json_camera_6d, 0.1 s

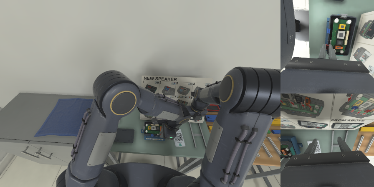R 302 162 698, 0 68 74, 100 -3 2, 69. L 122 229 636, -20 66 73, 6 -73 68, 9. Base. Camera 695, 0 -68 -73
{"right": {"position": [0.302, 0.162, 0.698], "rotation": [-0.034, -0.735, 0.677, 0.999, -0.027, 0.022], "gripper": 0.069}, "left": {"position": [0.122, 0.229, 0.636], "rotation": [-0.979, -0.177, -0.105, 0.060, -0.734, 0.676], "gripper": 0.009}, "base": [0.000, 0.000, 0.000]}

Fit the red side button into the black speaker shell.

{"right": {"position": [0.302, 0.162, 0.698], "rotation": [-0.034, -0.735, 0.677, 0.999, -0.027, 0.021], "gripper": 0.069}, "left": {"position": [0.122, 0.231, 0.638], "rotation": [-0.979, -0.177, -0.104, 0.061, -0.734, 0.676], "gripper": 0.000}, "base": [0.000, 0.000, 0.000]}
